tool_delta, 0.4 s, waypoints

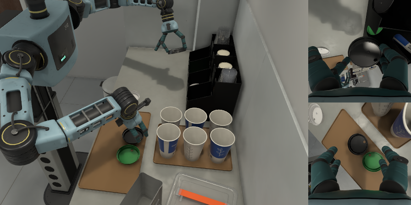R -82 730 675, 5 92 38, 62 27 -74, 101, tips 18 -58 131, 19 59 131, -19 58 132, -19 -58 131. L 97 659 1142, 21 87 -45, 96 -26 -6, 112, tips 19 52 131, 19 -92 115, -19 -30 132, -19 60 131. Base. Camera 855, 0 67 74, 100 0 0

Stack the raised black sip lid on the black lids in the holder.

R457531508478473477499t500500500i500500500r500500500 L559530491499539508500t500496501i500500500m500509499r500497501 B500500500
